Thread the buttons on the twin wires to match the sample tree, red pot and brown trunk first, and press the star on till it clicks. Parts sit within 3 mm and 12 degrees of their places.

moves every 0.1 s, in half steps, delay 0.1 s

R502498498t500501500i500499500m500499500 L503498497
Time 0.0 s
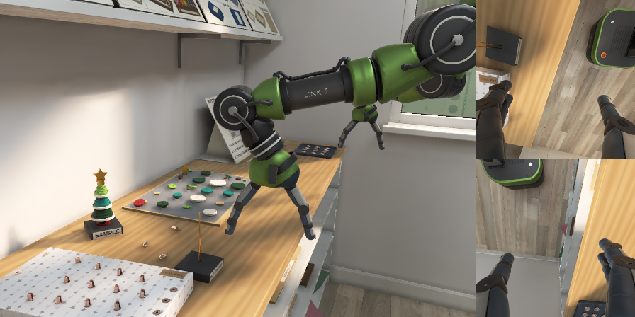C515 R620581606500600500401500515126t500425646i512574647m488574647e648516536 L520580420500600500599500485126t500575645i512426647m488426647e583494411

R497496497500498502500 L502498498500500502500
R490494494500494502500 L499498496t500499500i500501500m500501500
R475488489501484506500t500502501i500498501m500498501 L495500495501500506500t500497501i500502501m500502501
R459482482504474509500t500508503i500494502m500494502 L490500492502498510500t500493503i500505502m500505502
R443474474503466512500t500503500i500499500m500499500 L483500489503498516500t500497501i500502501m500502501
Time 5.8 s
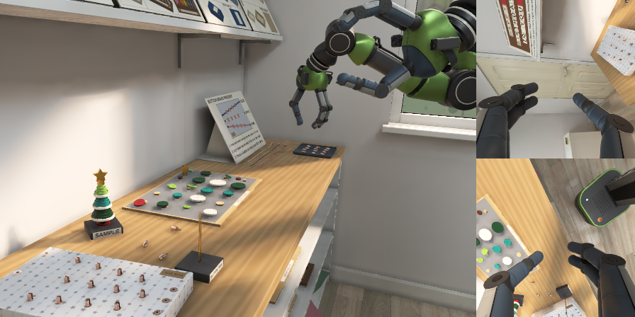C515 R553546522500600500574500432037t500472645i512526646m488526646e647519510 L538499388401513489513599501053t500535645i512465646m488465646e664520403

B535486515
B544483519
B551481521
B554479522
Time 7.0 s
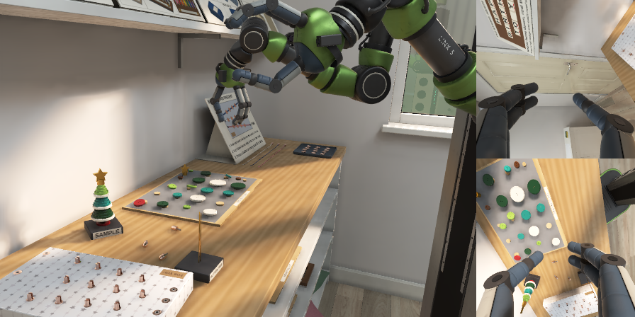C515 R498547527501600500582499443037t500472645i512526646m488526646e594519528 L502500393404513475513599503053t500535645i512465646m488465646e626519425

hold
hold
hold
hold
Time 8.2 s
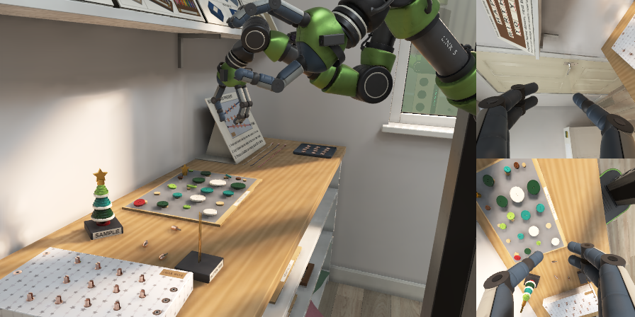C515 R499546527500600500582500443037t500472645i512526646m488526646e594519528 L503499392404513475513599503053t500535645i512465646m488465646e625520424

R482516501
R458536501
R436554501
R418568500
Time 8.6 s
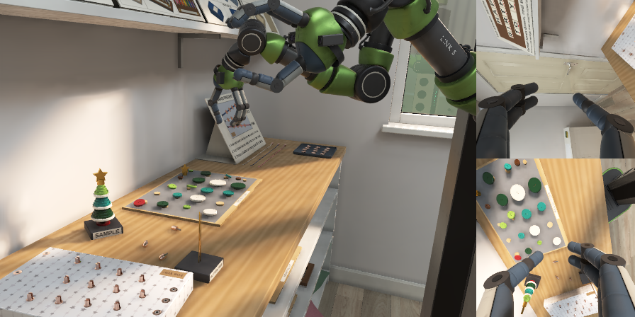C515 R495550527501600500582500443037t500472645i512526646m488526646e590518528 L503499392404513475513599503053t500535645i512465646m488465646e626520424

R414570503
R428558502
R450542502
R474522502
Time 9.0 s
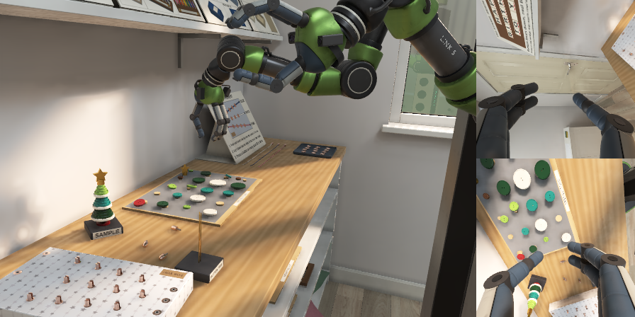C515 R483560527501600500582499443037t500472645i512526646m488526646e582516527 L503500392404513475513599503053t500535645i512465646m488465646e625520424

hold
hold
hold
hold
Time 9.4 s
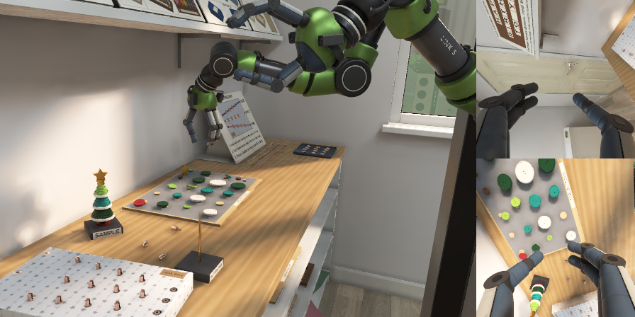C515 R479562527501600500582500443037t500472645i512526646m488526646e579515527 L503499392404513475513599503053t500535645i512465646m488465646e626520424

hold
R502504500 L502502500
R502514500e500516500 L504514500e498516500
R502532500e500534500 L504532500e498534500
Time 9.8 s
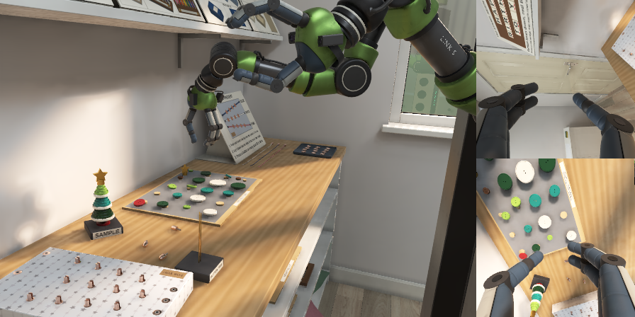C515 R479563527500600500582500443037t500472645i512526646m488526646e579515527 L503500392404513475513599503053t500535645i512465646m488465646e626520424

R502550500e500550500 L504552502e500550500
R502564500e500556500 L502564502e504556502
R502566500e500558500 L502566500e504556502
R502562500e500556500 L502562500e502556500
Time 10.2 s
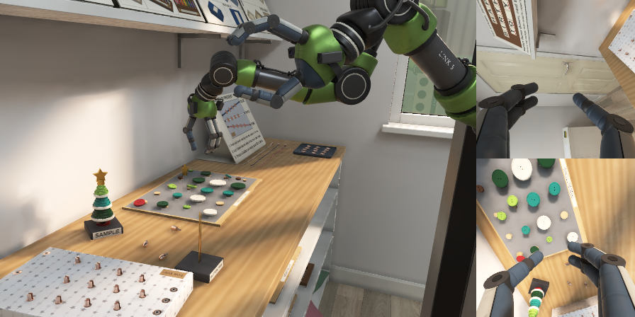C515 R479570527500600500582500443037t500472645i512526646m488526646e579522527 L503507392404513475513599503053t500535645i512465646m488465646e626526425

R502558500e500556500 L502558500e500556500
R502554500e500556500 L502554500e498556498
R502550500e498556500 L502548500e494556498
R502538500e498554500 L502538500e490556497
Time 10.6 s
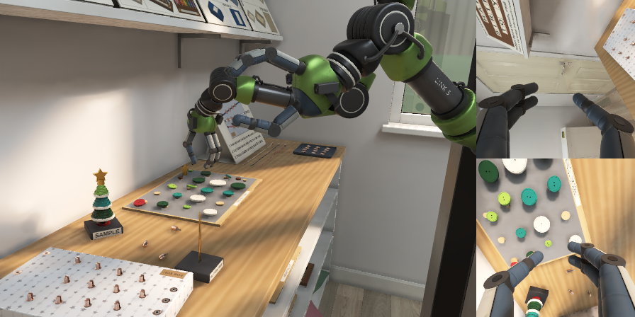C515 R479580527500600500582500443037t500472645i512526646m488526646e579531527 L503517392404513475513599503053t500535645i512465646m488465646e627535425

hold
hold
hold
L504500502
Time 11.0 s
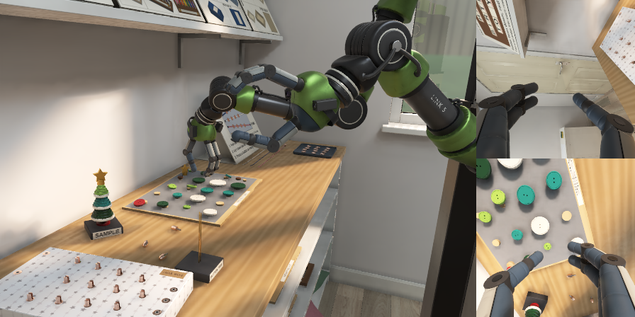C515 R479585527500600500582500443037t500472645i512526646m488526646e579538527 L503522392404513475513599503053t500535645i512465646m488465646e626542424

hold
hold
hold
R492496501
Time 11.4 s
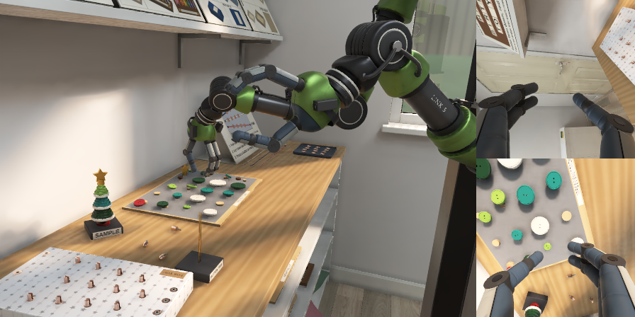C515 R479585527500600500582500443037t500472645i512526646m488526646e579537527 L503522392404513475513599503053t500535645i512465646m488465646e626542424

R482490501
R460478501
R440468503
R416456503
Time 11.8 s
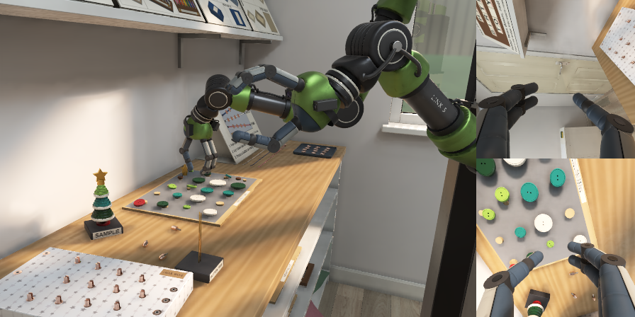C515 R475583527500600500582500443037t500472645i512526646m488526646e576536527 L503522392404513475513599503053t500535645i512465646m488465646e626542424

R400450502
R390444501
R388442501
R386440503
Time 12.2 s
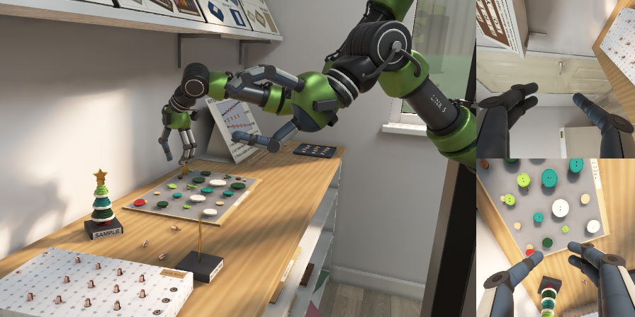C515 R459576527501600500582500443037t500472645i512526646m488526646e561529526 L503522392404513475513599503053t500535645i512465646m488465646e626542424

R388440503498500502500
R398444504t500504500i500498500m500498500
R412450503t500499500i500501500m500501500
R434462501t500503500i500498500m500498500
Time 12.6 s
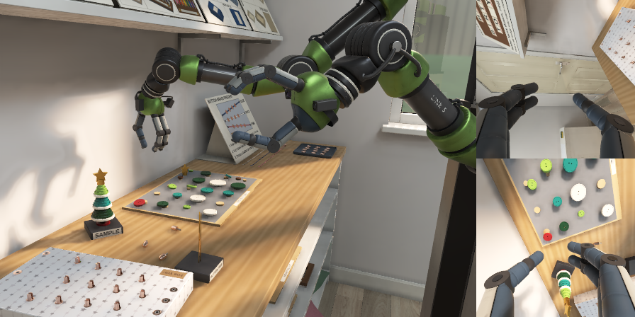C515 R441567527501600500582499443035t500474645i512526646m488526646e543514525 L503522392404513475513599503053t500535645i512465646m488465646e626542424

R454472502t500499500i500500501m500500501
R476484500
hold
hold
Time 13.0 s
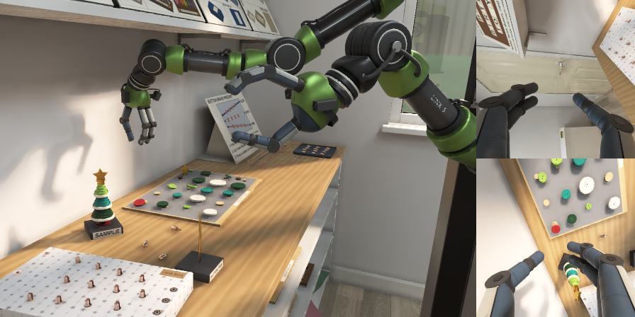C515 R433563527500600500582499443036t500473645i512526647m488526647e534503525 L503522392404513475513599503053t500535645i512465646m488465646e626542425

Ri500500499m500500499
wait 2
R504502500 L502502500
R504510500e498508500 L502510500e496512498
R504524502e498522500 L502524500e496526498
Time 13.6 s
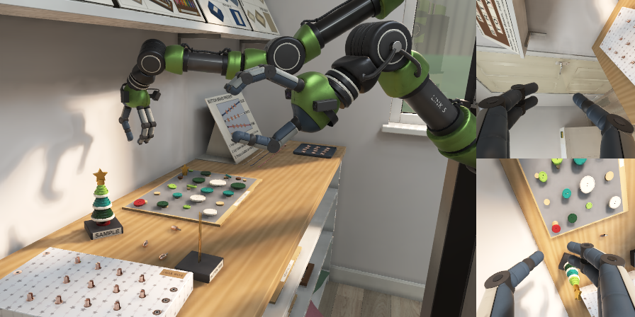C515 R433563527500600499582500443036t500473645i512526646m488526646e534503524 L503522392404513475513599503053t500535645i512465646m488465646e626542425

R502538502e496536500 L502540500e496542498
R502552502e496546500 L502554500e500550500
R502562500e496548500 L502564500e504554502
R502562500e496550500 L502562500e504554500
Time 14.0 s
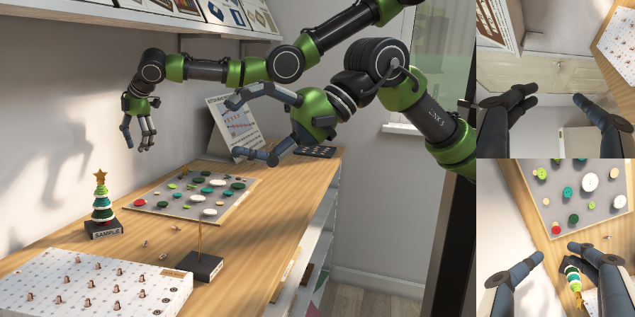C515 R433570527500600499582500443036t500473645i512526646m488526646e534508525 L503529392404513475513599503053t500535645i512465646m488465646e626547425

R502558500e496550498 L502558502e500554500
R502554500e496550500 L502554502e498556498
R504554500e498552500 L502554502e498556498
R504550500e498552500 L502552500e496556498
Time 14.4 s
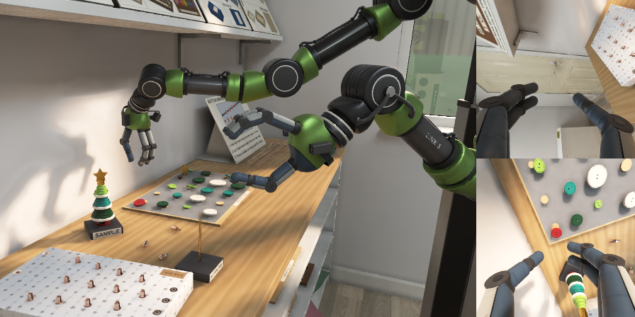C515 R433580527500600499582500443036t500473645i512526646m488526646e534517524 L503539392404513475513599503053t500535645i512465646m488465646e627556425

R504550500e498552500 L502552500e496556498
R502550502e498550500 L502552500e496556498
R502554502e496550500 L504554500e498556500
R502552502e496550500 L504552500e496556498
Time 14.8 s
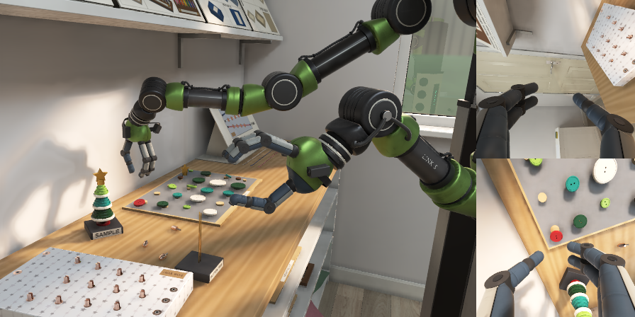C515 R433588527500600499582500443036t500473645i512526646m488526646e534526524 L503547392404513475513599503053t500535645i512465646m488465646e627564425

R502554500e496552500 L502554500e498556498
R502552500e498552500 L502552500e496556498
R502552500e498552500 L502552500e496556498
R502546500e498552500 L502546502e492558497
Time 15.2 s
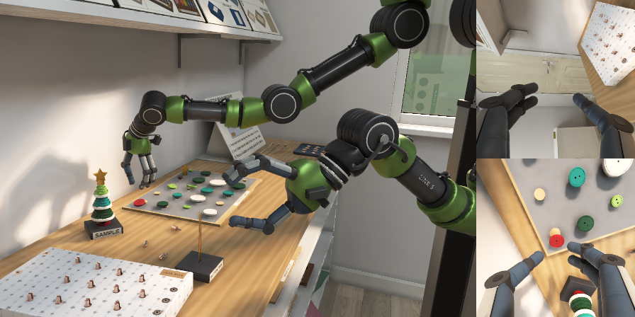C515 R433597527500600499582500443036t500473645i512526646m488526646e534534524 L503556392404513475513599503053t500535645i512465646m488465646e627573425

R504534500e498546500 L502534502e490550497
Re498528500 L502520502e490534497
L502508500
hold
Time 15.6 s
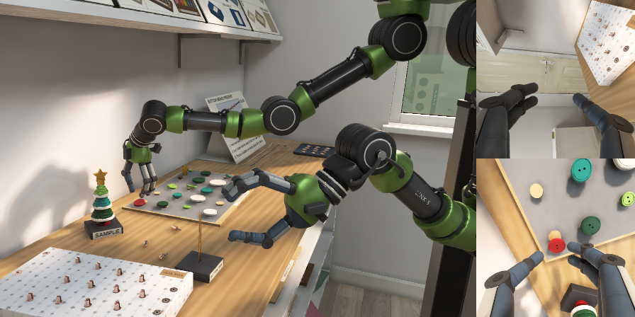C515 R433603527500600499582500443036t500473645i512526646m488526646e534543524 L503562392404513475513599503053t500535645i512465646m488465646e626582424

hold
R502500502
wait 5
R502498500500502500500
R502498498502506500500
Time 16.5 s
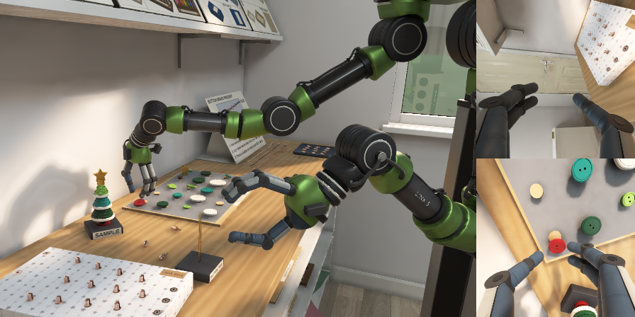C515 R433603527500600499582500443036t500473645i512526646m488526646e534543525 L503562392404513475513599503053t500535645i512465646m488465646e626582424

R502500496502510500500
R504504496502510500500
R504508496500508500500
R504512498500506500500
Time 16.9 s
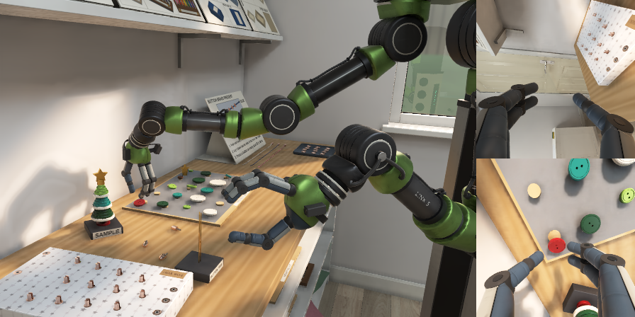C515 R433603527500600500580500440036t500473645i512526646m488526646e533542524 L503562392404513475513599503053t500535645i512465646m488465646e626582424

R504514500
R502514502
R502514502
R502514502
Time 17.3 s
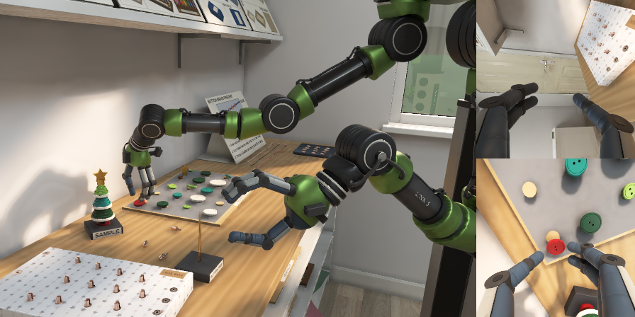C515 R433605527500600500578500438036t500473645i512526646m488526646e533541523 L503562392404513475513599503053t500535645i512465646m488465646e626582425

R502514500
R502514500
R502512500
R502512500
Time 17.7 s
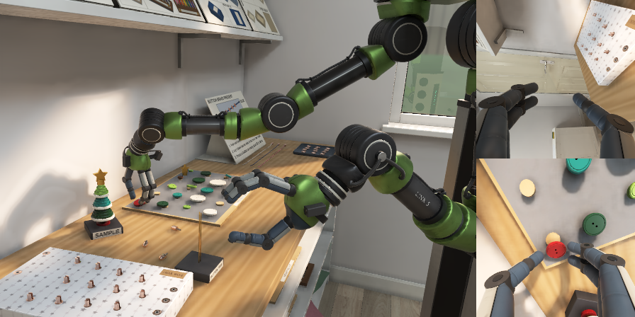C515 R433608527500600500578500438036t500473645i512526646m488526646e532540523 L503562392404513475513599503053t500535645i512465646m488465646e626582425

R504514502
R504514502
R504514502
R502512500
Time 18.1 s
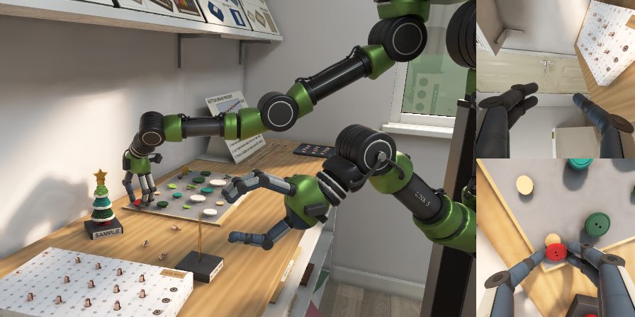C515 R433610527500600500578500438036t500473645i512526646m488526646e532540523 L503562392404513475513599503053t500535645i512465646m488465646e626582425

R504498500
Ri500500501m500500501
hold
Rt500499501
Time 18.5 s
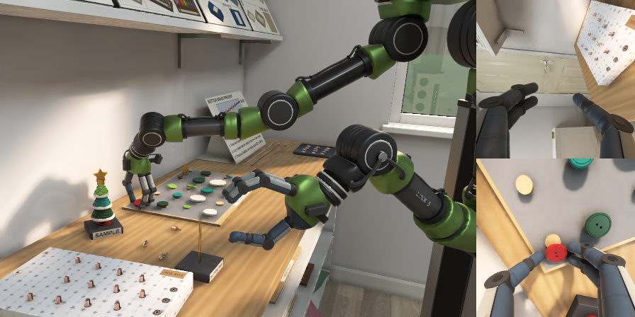C515 R433610527500600500578500438036t500473645i512526646m488526646e531539523 L503562392404513475513599503053t500535645i512465646m488465646e626582424

hold
hold
Rt500506500i500494500m500495500
hold
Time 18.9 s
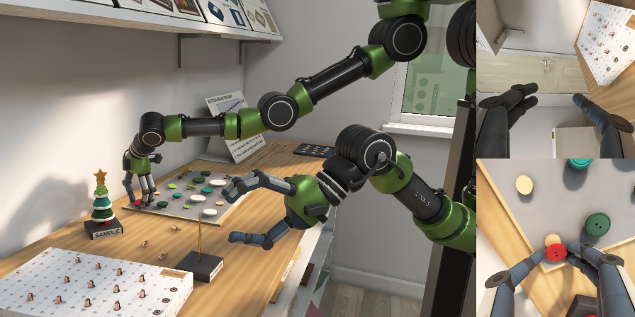C515 R433610527500600500578500438037t500472646i512526647m488526647e532540523 L503562392404513475513599503053t500535645i512465646m488465646e626582424

Rt500506500m500494500
Rt500501500i500499500m500494500
Rm500495500
Rt500504499i500497499m500498499
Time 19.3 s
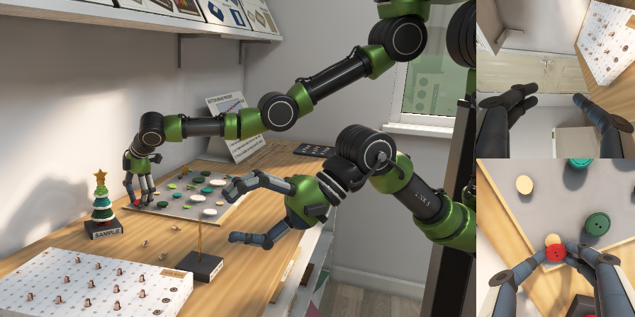C515 R433610527500600500578500438028t500476646i512522647m488521647e532540523 L503562392404513475513599503053t500535645i512465646m488465646e626582424

Rt500509497i500493498m500496498
R502500502t500514495i500490497m500493497
R502498502t500514495i500489497m500491497
R502488502
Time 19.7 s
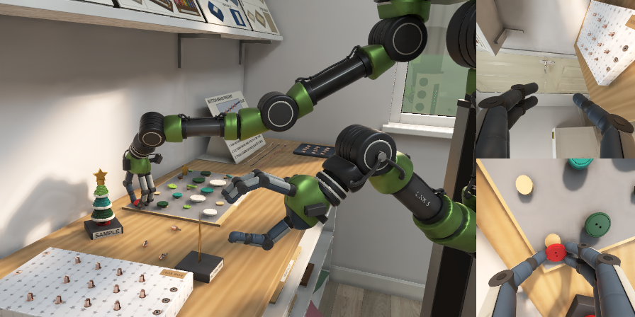C515 R433610527500600500578500438026t500478645i512522647m488519646e532540523 L503562392404513475513599503053t500535645i512465646m488465646e626582424

R506474498
R515458481t500511497i500487496m500494498
R529446458500498500500
R545444428500496500500
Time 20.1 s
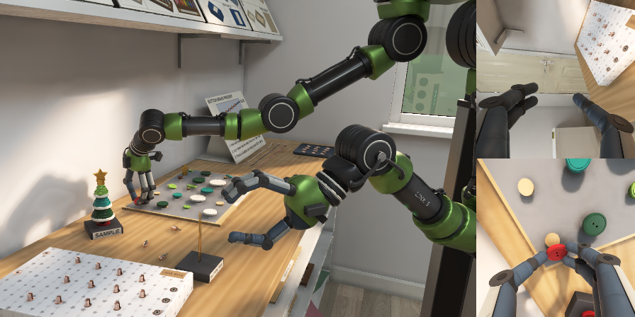C515 R433607526500600500578500438023t500480645i512523647m488517646e533541523 L503562392404513475513599503053t500535645i512465646m488465646e626582424

R559448405500496500500
R566452391500496500500
R569454386500496500500
R571456384500496500500
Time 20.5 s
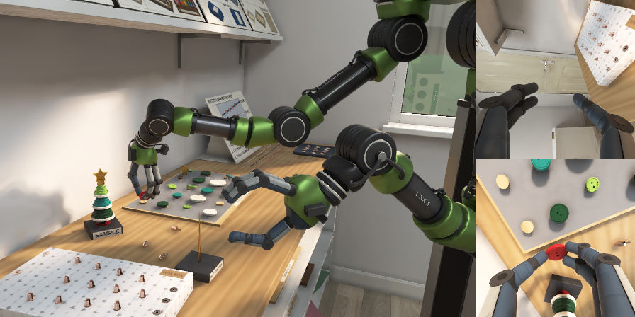C515 R441599513499600500579501439023t500480645i512523647m488517646e540550518 L503562392404513475513599503053t500535645i512465646m488465646e626582425

R571456384498496498500
R571456384498496498500
R569456384500494498500
R569456384
